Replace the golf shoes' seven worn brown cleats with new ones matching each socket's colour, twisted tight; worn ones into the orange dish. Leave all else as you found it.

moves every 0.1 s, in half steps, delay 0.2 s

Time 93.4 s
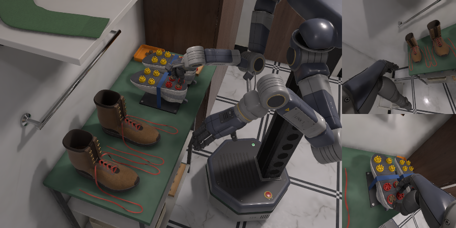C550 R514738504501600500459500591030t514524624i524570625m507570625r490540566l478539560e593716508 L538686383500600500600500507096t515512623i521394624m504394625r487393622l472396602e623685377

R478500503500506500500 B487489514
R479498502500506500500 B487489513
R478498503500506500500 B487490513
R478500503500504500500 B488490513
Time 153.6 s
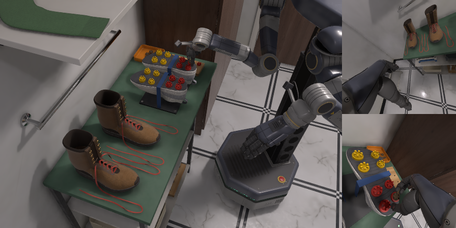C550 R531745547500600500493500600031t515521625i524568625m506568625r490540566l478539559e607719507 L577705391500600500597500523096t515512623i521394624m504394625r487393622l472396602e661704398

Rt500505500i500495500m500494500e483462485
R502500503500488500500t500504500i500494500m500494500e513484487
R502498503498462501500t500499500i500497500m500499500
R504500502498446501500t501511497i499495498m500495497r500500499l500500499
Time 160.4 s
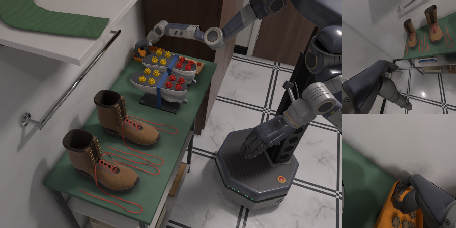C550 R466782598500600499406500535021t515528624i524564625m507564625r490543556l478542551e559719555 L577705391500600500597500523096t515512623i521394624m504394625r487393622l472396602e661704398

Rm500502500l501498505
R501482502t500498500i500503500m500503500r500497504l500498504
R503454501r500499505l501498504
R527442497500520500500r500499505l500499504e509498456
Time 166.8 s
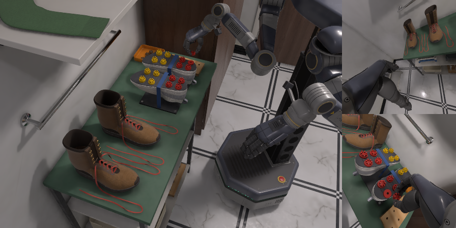C550 R533737552500600501401500483016t514530625i523561625m506561625r490543556l478542551e604714505 L577705391500600500597500523096t515512623i521394624m504394625r487393622l472396602e661704398

R497530492498472501500
R501522497
R503508501499498498500
hold
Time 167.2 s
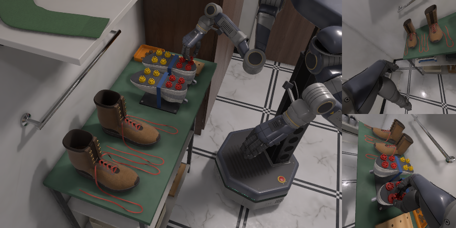C550 R531741548500600500413500451016t514530625i523561625m506561625r490543556l478542551e596715508 L577705391500600500597500523096t515512623i521394624m504394625r487393622l472396602e661704398

R502500503500500500500
hold
R502506503
R502512503
R502512503500502500500
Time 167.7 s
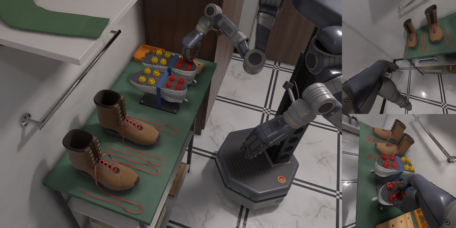C550 R531742548500600500413500451016t514530625i523561625m506561625r490543556l478542551e596716508 L577705391500600500597500523096t515512623i521394624m504394625r487393622l472396602e661704398

R501510502500504500500
R501508502500508500500
R502506503500510500500
hold
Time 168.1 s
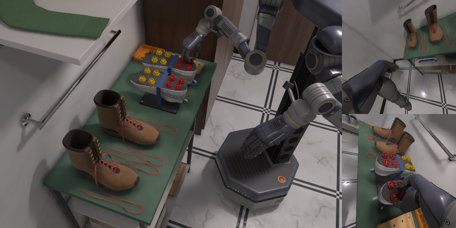C550 R531744548500600500412500452016t514530625i523561625m506561625r490543556l478542551e597717508 L577705391500600500597500523096t515512623i521394624m504394625r487393622l472396602e661704398

hold
hold
R502502503500528500500t501521493i499489496m500489495
R502502503500558500500t503530488i498485494m499485493e563476468
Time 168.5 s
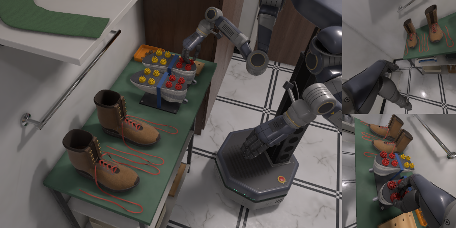C550 R531745547500600500410500456016t514530625i523561625m506562625r490543556l478542551e599717508 L577705391500600500597500523096t515512623i521394624m504394625r487393622l472396602e661704398

R502502503500580500500t503531487i497485494m499485493
R502502503500590500500m499484493
R502500503500590500500i497485494
R502502503502586499500
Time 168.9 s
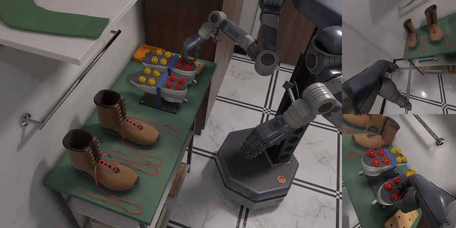C550 R531745548501600499400500491014t514531624i524560625m505561625r490543556l478542551e610712503 L577705391500600500597500523096t515512623i521394624m504394625r487393622l472396602e661704398

R502502503502584499500
R502500503500584500500
R502500503500588500500
R502500503502592499500
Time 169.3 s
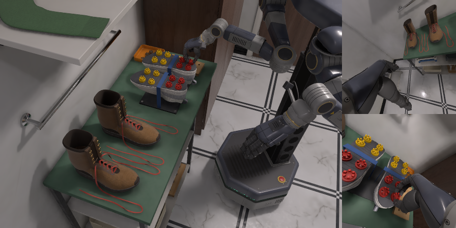C550 R531745548500600499416501554014t514531624i525560625m505561625r490543556l478542551e621702497 L577705391500600500597500523096t515512623i521394624m504394625r487393622l472396602e661704398

R502500503502596499500
R502500503500598500500e427488503
R502500503498598501500
R503500505498598501500e411474511
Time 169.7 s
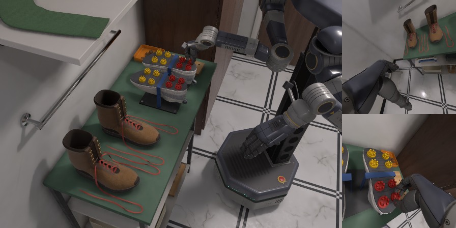C550 R531746547500600500468500595014t514532624i525560625m505561625r490543556l478542551e614700497 L577705391500600500597500523096t515512623i521394624m504394625r487393622l472396602e661704398

R505500504500598500500t507527490i496486495m500485493
R507500503499598498500t510530488i496486494m500483492e404466525
R506498501497578499500e423460522
R506498501498542501500t514531488
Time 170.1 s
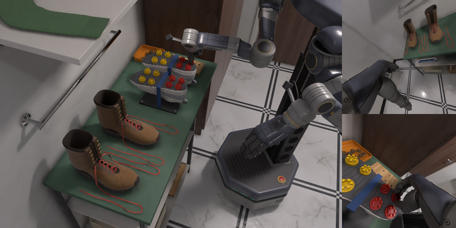C550 R530746548499600500531500595013t509532624i525559625m505562626r490543556l478542551e596696499 L577705391500600500597500523096t515512623i521394624m504394625r487393622l472396602e661704398

Rt517530488m499482491
Rt519531488i498489496
Rt520531487
R506498498t512518495i498494498m499490496
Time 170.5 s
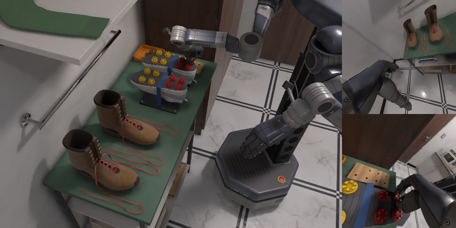C550 R530746548500600502569499572012t504532623i523556624m506562626r490543556l478542551e586691502 L577705391500600500597500523096t515512623i521394624m504394625r487393622l472396602e661704398

Rt501502500i499500500m500499500
Rt499499500i499501500m500501500
Rt500498500i499502500m500503500
Rt500497499i500503499m500504499
Rt503495500i500506500m500505500r500499502l500499501
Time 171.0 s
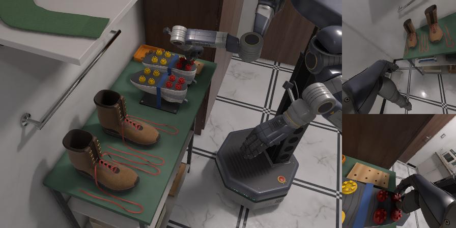C550 R531745548500600502569499572016t504530624i524558625m507563626r490543556l478542551e586691502 L577705391500600500597500523096t515512623i521394624m504394625r487393622l472396602e661704398

Rt506496501i500507500m500503500r500497503l500499504
Rt508498501i500507501r500498506l500499503
R499490503t509494501i500508501m500505500r500500504l501499505e496482498
R501466502r500500503e494456494
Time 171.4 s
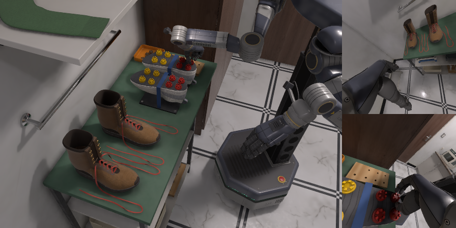C550 R531745548500600501570499572024t507526623i524565625m507567625r490542558l478541552e586691502 L577705391500600500597500523096t515512623i521394624m504394625r487393622l472396602e661704398

R507444500500488500500t503494500i500506500m500506500r500500502l500500503e514452486
R521434496500464500500t500492500i500508500m500508500r500500502l500500502e546464475
R534436490500442500500r500500502
R542448487500428500500r500500502
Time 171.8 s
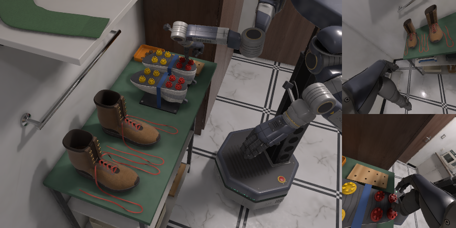C550 R531739547500600500567500574037t516521624i524573626m507572626r490541562l478540557e587684500 L577705391500600500597500523096t515512623i521394624m504394625r487393622l472396602e661704398

R544460487500422500500r500500502l501500501e617490473
R544466487500420500500e619488484
R542466487500422500500r500499501e614486494
R537470487502430499500l500499501e600484503
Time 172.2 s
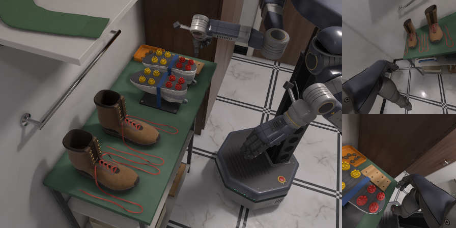C550 R538728545499600500530500595049t515515624i524579626m507579626r490541565l478540558e608680493 L577705391500600500597500523096t515512623i521394624m504394625r487393622l472396602e661704398

R529478493502448499500e574484506
R513488498500474500500
hold
hold
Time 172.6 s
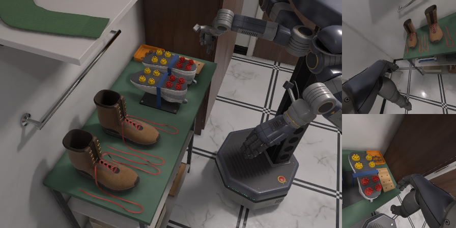C550 R547721542500600500472500596050t515514624i524579626m507579626r490540566l479539560e630676493 L577705391500600500597500523096t515512623i521394624m504394625r487393622l472396602e661704398

hold
R504500502
hold
hold
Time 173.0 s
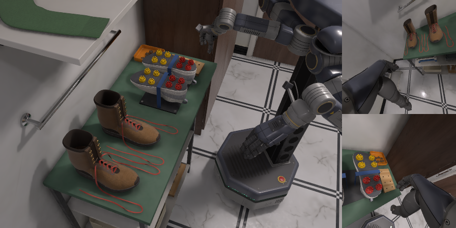C550 R547721542500600500469500595050t515514624i524579626m507579626r490540566l479539560e631676494 L577705391500600500597500523096t515512623i521394624m504394625r487393622l472396602e661704398

hold
hold
hold
hold
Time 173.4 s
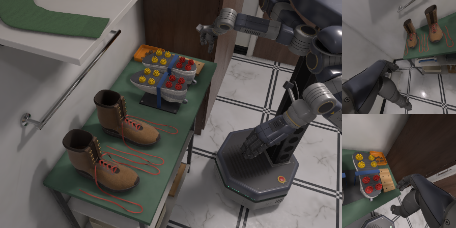C550 R547721541500600500469500595050t515514624i524579626m507579626r490540566l478539560e631676494 L577705391500600500597500523096t515512623i521394624m504394625r487393622l472396602e661704398

hold
hold
hold
hold
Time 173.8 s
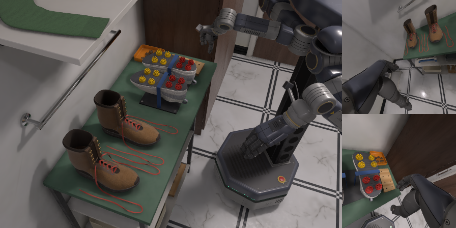C550 R547721541500600500469500595050t515514624i524579626m507579626r490540566l479539560e631676494 L577705391500600500597500523096t515512623i521394624m504394625r487393622l472396602e661704398

hold
hold
hold
hold
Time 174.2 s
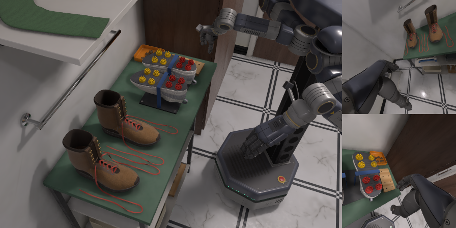C550 R547721541500600500469500595050t515514624i524579626m507579626r490540566l479539560e631676494 L577705391500600500597500523096t515512623i521394624m504394625r487393622l472396602e661704398

done
